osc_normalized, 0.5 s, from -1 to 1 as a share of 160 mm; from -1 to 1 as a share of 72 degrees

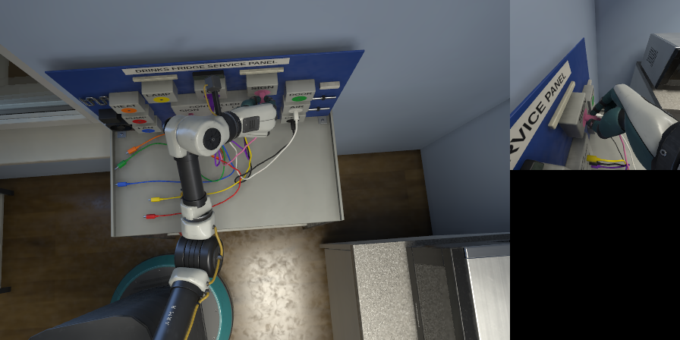R 573 -520 344, 60 -22 -77, -30 -95 4, 0, tips 13 36 124, 16 56 126, 6 45 63, -10 43 56, -22 42 51. Base. Camera 248 -440 1270, 17 -3 -98, -19 -98 0

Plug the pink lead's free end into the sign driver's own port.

[0.001, -0.003, -0.022, -0.001, -0.001, -0.004, 1.00, 0.007, 0.000, -0.002, 0.000, 0.000, 0.000, 0.000, 0.000, 0.000, 0.000, 0.000, 0.000, 0.000, 0.000, 0.000, 0.000, 0.000, 0.000]
